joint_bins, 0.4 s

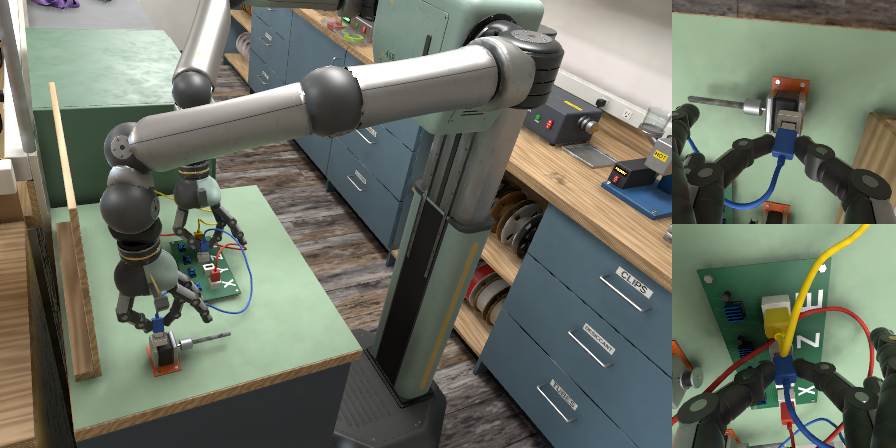R joints 91 16 -122 85 -44 11 -18, 532 -19 53, -6 27 -96, -100 0 6, 11, tips 0 -15 144, 23 77 146, 0 14 146, -23 77 146. L joints 86 4 -129 29 -72 34 -59, 668 206 84, -12 1 -99, 99 2 -12, 12, tips 0 16 144, 23 -76 145, 0 -14 146, -23 -77 146. Torso joints 859. Base. Camera 769 858 755, -44 -70 -56, -89 44 15

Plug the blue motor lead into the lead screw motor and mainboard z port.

128 128 128 128 128 128 128 0 128 128 128 128 128 128 128 128 128 128 128 128 129 164 162 163 139 109 125 0 128 121 124 128 127 128 128 137 121 128 127 127 128 128 128 128
